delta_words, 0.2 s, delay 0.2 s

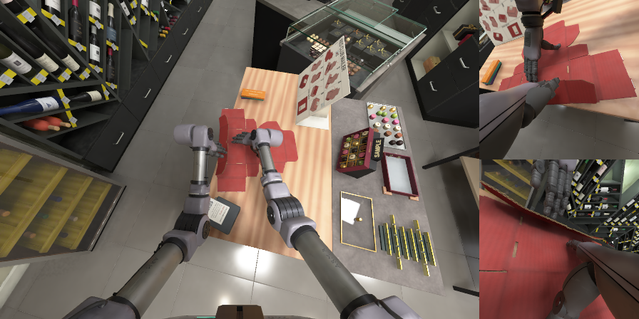R 50 781 405, 4 100 0, -84 3 55, 96, tips 19 -39 106, 30 143 97, 5 155 100, -20 144 98, -45 123 84. L -163 708 320, -31 93 -18, -79 -36 -50, 29, tips 55 -104 74, 30 -144 96, 5 -152 105, -20 -144 97, -44 -120 89. Base. Head 0 66. Camera 1653, 0 91 41, 100 0 0

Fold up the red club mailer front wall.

R right 1 down 16 near 8 tipnear 1 tipleft 1t497502502i500500500m500488512r500500500l500501499 L right 3 down 10 near 5 tipnear 2 tipleft 1 open 1t499500500i500501501m500497494r500499500l500498497 B500500500 E500500
